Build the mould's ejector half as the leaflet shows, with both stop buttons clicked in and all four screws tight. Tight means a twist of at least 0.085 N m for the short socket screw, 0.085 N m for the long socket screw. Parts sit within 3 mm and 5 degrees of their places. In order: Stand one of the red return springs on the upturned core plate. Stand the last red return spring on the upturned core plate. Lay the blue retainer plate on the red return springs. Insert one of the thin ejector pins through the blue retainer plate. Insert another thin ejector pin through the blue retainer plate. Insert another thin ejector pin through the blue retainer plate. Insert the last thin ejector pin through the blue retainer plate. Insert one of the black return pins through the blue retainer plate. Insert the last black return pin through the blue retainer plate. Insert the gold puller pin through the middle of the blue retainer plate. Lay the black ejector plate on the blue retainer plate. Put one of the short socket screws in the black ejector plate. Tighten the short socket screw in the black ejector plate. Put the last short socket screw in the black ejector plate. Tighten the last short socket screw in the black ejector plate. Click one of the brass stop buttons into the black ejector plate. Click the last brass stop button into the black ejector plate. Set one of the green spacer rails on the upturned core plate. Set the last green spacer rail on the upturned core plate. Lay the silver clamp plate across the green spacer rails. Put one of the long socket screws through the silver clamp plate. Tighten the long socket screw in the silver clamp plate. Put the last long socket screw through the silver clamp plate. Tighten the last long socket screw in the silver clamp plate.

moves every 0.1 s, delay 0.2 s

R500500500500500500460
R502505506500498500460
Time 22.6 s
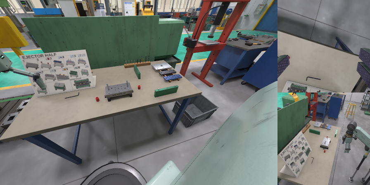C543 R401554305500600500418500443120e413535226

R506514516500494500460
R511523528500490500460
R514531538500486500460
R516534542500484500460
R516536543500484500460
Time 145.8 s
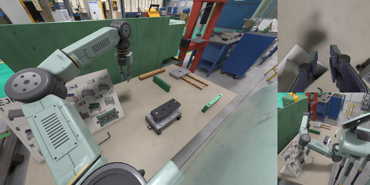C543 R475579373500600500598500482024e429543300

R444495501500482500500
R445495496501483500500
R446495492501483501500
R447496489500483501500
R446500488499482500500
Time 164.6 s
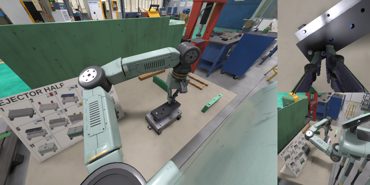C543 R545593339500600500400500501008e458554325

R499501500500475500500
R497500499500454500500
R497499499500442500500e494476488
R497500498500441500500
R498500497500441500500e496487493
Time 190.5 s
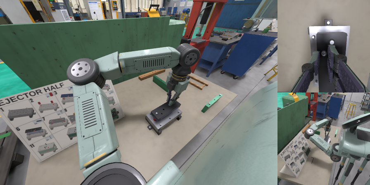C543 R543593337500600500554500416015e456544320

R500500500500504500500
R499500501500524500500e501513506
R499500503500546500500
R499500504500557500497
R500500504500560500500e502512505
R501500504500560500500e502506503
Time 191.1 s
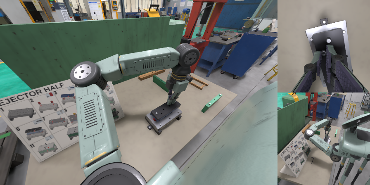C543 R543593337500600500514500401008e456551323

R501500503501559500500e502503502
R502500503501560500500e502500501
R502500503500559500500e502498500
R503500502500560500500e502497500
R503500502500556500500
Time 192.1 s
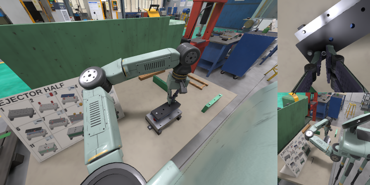C543 R545593339500600500400500500010e458554325

R497500499500456500500
R497500498500445500500
R497500498500441500500
R498500498500441500500
R498500498500442500500e496491494
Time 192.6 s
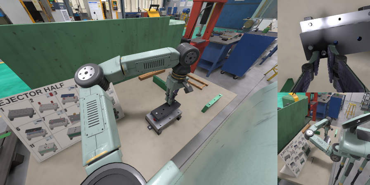C543 R544594339500600500419500442015e457547321

R499500497500441500500e498496497
R499500497500441500500e498500499
R500499497501441500500e499502501
R501500497501446500500e499503501
R501500498500466500500
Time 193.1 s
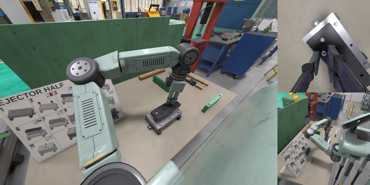C543 R543593338500600500511500401015e455544320

hold
hold
R500500500500500500500
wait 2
R500501500
R500501500500500500485
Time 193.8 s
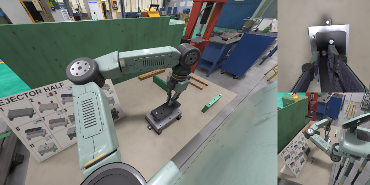C543 R543593337500600500550500413015e456543320

hold
hold
hold
hold
R500500500
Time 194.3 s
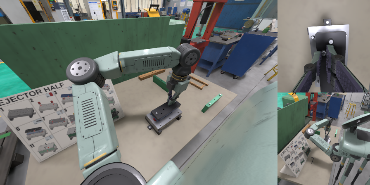C543 R543593337500600500550500413008e456543320

hold
hold
hold
hold
R500500501500525500500
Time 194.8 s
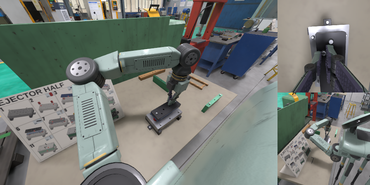C543 R543593337500600500550500413008e456543320

R499500503500545500500
R500500502500535500500
R500500501500514500500
hold
hold
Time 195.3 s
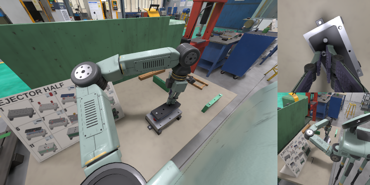C543 R543593337500600500509500400008e456548322

R499500500500501500510
R499500500500501500507
hold
hold
R500498500
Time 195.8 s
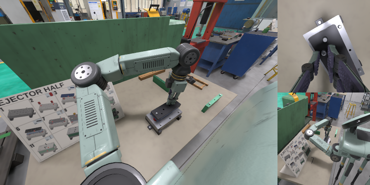C543 R543593337500600500508500400015e456548322

R498488502
R493477505500499500508
R481475512500494500500
R469480520500489500500
R460486526500480500500
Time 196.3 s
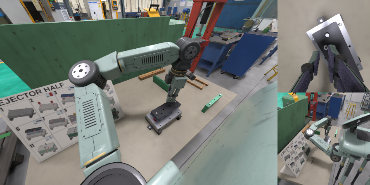C543 R540586340500600500511500401022e454545320

R456490528500474500500
R453493530500472500500
R453495530500474500500e478501486
R454497529500476500500
R455497529500477500500
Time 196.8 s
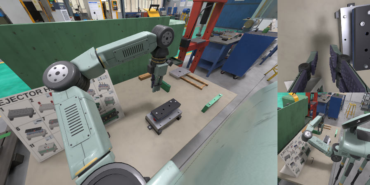C543 R517581355500600500551500414023e441544311

R453497529500476501500
R453496528500476501500
R452496525501477501500
R449496522501476501500
R449496517500476500500
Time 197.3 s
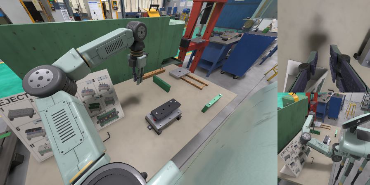C543 R492579369500600500583500444023e434543305

R446496513500474500500
R446496508501475501500
R445496503501475501500
R446496498500476500500
R446496494500475500500
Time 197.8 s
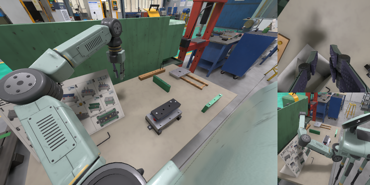C543 R464577375500600500599500485023e427542297

R447497490500476501500
R447497488500477501500
R447497487500477500500
R446497486500476500500
R448501486500475501500
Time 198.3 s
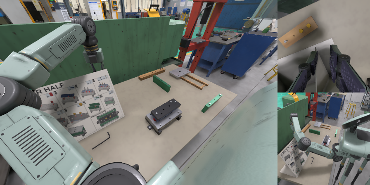C543 R436575370501600500596499529023e419541285

R449506486500473501500
R452515488500474500500
R457524489500478500500
R466535492500487501500
R476543494
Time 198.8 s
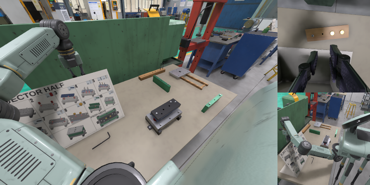C543 R411580363501600500574499567023e413543276

R487540496
R495531498
R499517500
R501506500
hold
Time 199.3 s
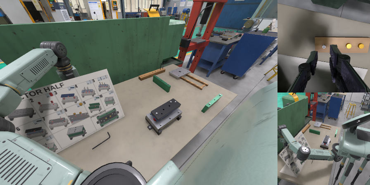C543 R404598361500600500571500571023e409551272

R500500500
hold
Re503492500
Re507480499
Re511472499
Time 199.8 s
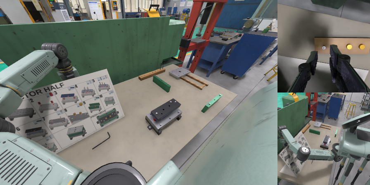C543 R404598361500600500571500570023e409550272

Re513470499
Re514472501
Re513477501
hold
hold
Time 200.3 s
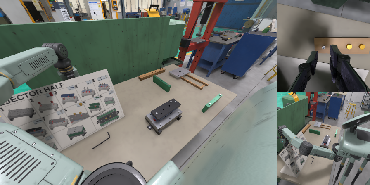C543 R404598361500600500571500570023e415536272

hold
R500509500
R500517500e490517500
R499524500499500499500e486525500
R499525500e486527500
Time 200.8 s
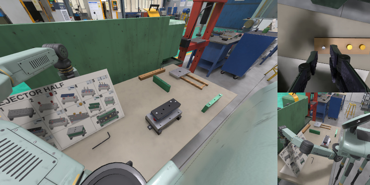C543 R404601361500600500571500570023e414538271

R500525500e488526500
R500522500500501500500e490525499
R500514500e494516500
R500505500
R500500500
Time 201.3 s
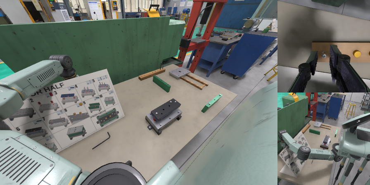C543 R404612361501600500572500570023e409550271

hold
hold
Re505487501
Re511475502
Re514471503
Re515473504
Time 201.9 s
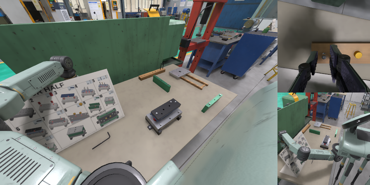C543 R403613361500600499572500570023e411545272

Re516473505
Re514479505
hold
hold
hold
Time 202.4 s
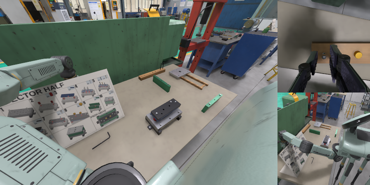C543 R403612361500600499572500570023e417534274

R500506500
R500510500
R500509500e495507499
hold
hold
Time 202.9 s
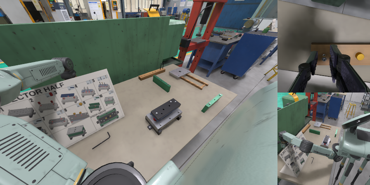C543 R403615361501600500572500570023e416536274

hold
R500500500500500500484
hold
hold
hold
hold
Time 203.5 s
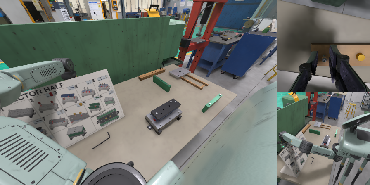C543 R403615361500600500572500570015e416536274

R500501500500500500497
hold
hold
hold
hold
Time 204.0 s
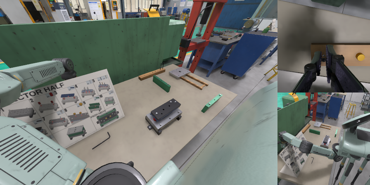C543 R403615361500600500572500570008e416536274

R500493500e498503498
R502486502e496506497
R511480508500501500500e496509502
R523480517500503500500e498512511
R535484526500505500500e499519521
R541489530500506500500e501525529
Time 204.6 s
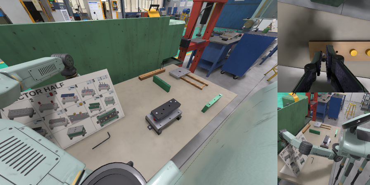C543 R408608365501600500573500568008e415540275

R545492533500507500500e507522534
R545493532500507500500e514512535
R546492533500507500500e521502536
R545492532500507500500
R544492532500507500500
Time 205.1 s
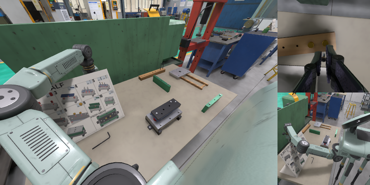C543 R431603381501600500581500559008e420548292

R545492532500507500500
R547492531501507501500
R547492526501507501500
R549491511501507500500
R547490492500508500500
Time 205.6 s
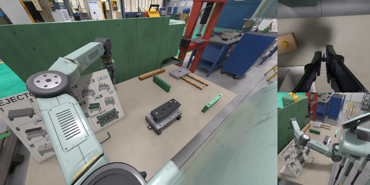C543 R455599397500600499588500548008e436548309

R543490474501508500500
R539491463500507500500e486493484
R535492458500506499500e482499484
R535493456499507499500e485497484
R535492456499507499500e489494486
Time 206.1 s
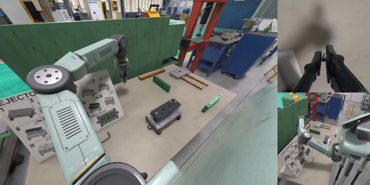C543 R477594384500600500593500537008e434544306

R536492455499507499500e491503493
R535492456499506500500e492505495
R535493456499506500500
R535492457499506500500
R535492456499507499500
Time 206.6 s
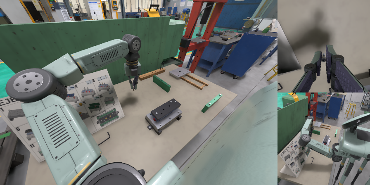C543 R495590362499600501597500525008e430543301

R535492456499507499500e503500503
R535492457499507499500e505508510
R536492456499507499500e509503511
R536492456499507500500e513493508
R535493456499507500500e516491509
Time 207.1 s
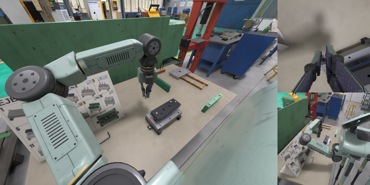C543 R513586339500600501599500513008e432542302

R534496459499507499500e518504518
R527502467499505499500e515509519
R518508478e511507513
R509507489499501500500
R503503496
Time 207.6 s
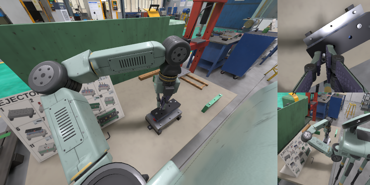C543 R528586321500600501600500504008e440541309

hold
hold
R500504500499500500500
R501508500498500500500
R501509500498501500500
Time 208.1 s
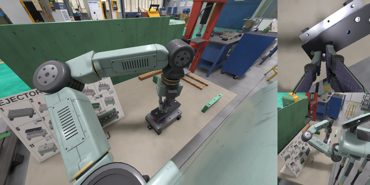C543 R529587320500600500600500503008e440542310

R500507500
R500505500
R500502500
hold
hold
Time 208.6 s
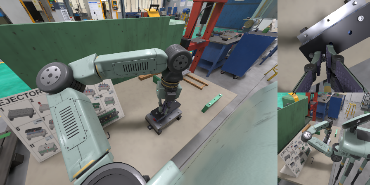C543 R529590320500600498600500502008e440543311

R500502500
R500505500
R500506500
R500506500
hold
R500504500500503500500
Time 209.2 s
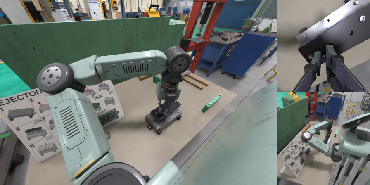C543 R529592320500600498600500502008e440544311

R501504500500523500500
R502504499500545500500
R503502498500556500500
R503501498500558500500e507513510
R502501497500558500500e504497501
R502501497500559500500e502496500
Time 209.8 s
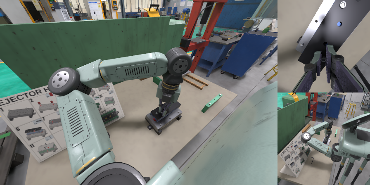C543 R530592320499600499582500443008e443552316

R501501497500558500500e501499500
R500501497500557500500e500501500
R499501497500559500500e500504501
R499501497500555500500e498499498
R499501499500535500500e497495496
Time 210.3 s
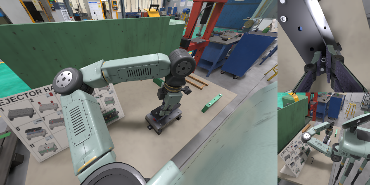C543 R530592318498600501492501400008e443551316

R499501500500513500500
hold
hold
R500501501500499500507
R500501501500495500500
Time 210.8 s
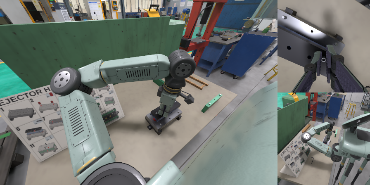C543 R530593318499600502452501412008e443550315

R500501502500476500500
R500501503499454500500
R500500503499443500500e499483491
R500499503500441499500e498489493
R499500504500441499500e498498497
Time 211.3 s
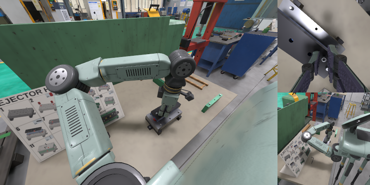C543 R530593318498600500494500400015e442544312

R498500504500440499500e497503499
R497500503500440499500e496502498
R497500502500441500500e496501498
R497500501500441500500e496503499
R497500500500445500500e496499496
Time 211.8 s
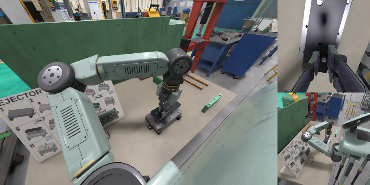C543 R529593320500600499585500447015e440543310

R498500500501465500500
R499500500501486500493
hold
R500500500500504500500
R502500500500524500500
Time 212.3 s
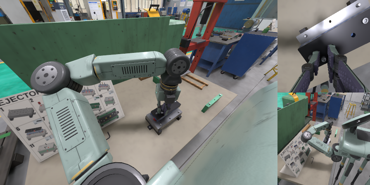C543 R528593320501600500600499508013e439542309

R503500499500546500497e506525517
R503500499500557500500
R503500498500559500500e506516511
R502500498500559500500e503505504
R502500497500559500500e502502502
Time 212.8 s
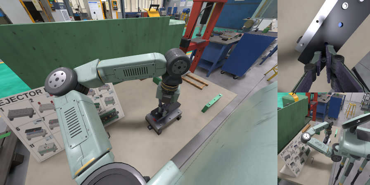C543 R530593320500600500584500446008e441551315

R501500497500561500500e501501501
R500500497500559500500e500501501
R499500497500560499500e499502500
R499500498500556499500e497497497
R499500499500536500500e498492495
